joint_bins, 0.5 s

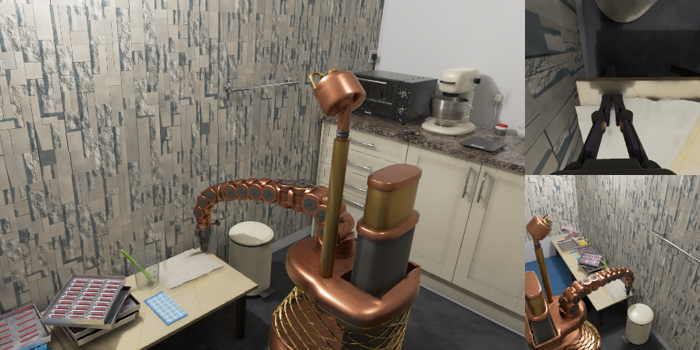R joints -9 32 -3 4 0 23 -78, 735 160 25, -2 0 -100, -100 -4 2, 6. Torso joints 287. Camera -800 1289 1196, 66 -66 -37, -69 -72 5

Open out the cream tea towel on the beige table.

127 104 124 159 139 111 130 15 128
